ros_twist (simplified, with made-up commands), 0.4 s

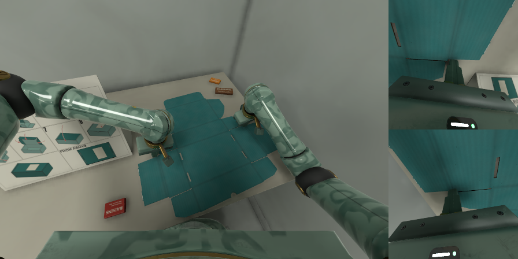R 546 -231 18, 26 -16 -95, -31 92 -24, 0. L 398 157 15, 4 27 -96, -36 90 24, 0. Base. Head 0 54. Camera 180 0 487, 58 0 -81, 0 -100 0

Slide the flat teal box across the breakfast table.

right_twist: {linear: {x: -0.111, y: -0.042, z: -0.001}, angular: {x: 0.01, y: 0.02, z: -0.27}}
right_gripper: {position: 0.000}
left_twist: {linear: {x: -0.002, y: -0.016, z: 0.000}, angular: {x: 0.00, y: -0.01, z: -0.28}}
left_gripper: {position: 0.000}
cmd_vel: {linear: {x: 0.000, y: 0.000}, angular: {z: 0.000}}
head: {pan: 0.00, tilt: 0.00}
